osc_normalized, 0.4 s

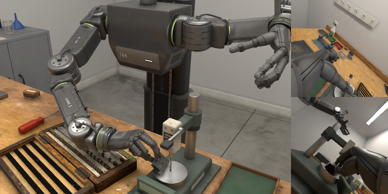R 448 293 86, -16 79 -59, -12 58 81, 4, tips 12 31 105, 20 47 105, 5 48 105, -8 36 47, -18 35 43. L 363 456 341, 62 -66 -42, -61 -75 27, 81, tips 13 10 103, 18 -89 104, 3 -89 105, -11 -90 102, -24 -88 86. Camera 928 602 525, -74 -52 -43, -57 82 0

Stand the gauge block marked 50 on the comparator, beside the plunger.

[-0.003, 0.000, -0.038, -0.026, 0.002, 0.000, 0.85, -0.014, -0.110, 0.038, 0.010, 0.063, 0.019, 0.003, 0.052, 0.018, 0.000, 0.000, 0.000, 0.000, 0.000, 0.000, 0.000, 0.000, 0.000, 0.000, 0.000, 0.000, -1.00, 0.000, 0.000, 0.000, 0.000, 0.000, 0.000, 0.000, 0.000, 0.000, 0.000, 0.000, 0.000, 0.000, 0.000, 0.000]
